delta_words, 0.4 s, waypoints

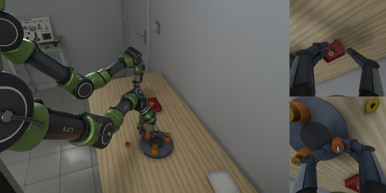R 2 772 744, 0 100 0, -91 0 41, 25, tips 0 -22 145, 12 20 146, -12 20 146. L -49 668 1085, 0 100 0, 34 0 94, 45, tips 0 32 145, 12 -31 146, -12 -31 147. Base. Camera 817, -1 58 82, 100 2 0

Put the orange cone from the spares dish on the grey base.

R right 1 up 2 away 1 ccw 2 open 3t500498500i500503500m500502500 L right 0 open 1t500499500i500500500m500500500 B500500500
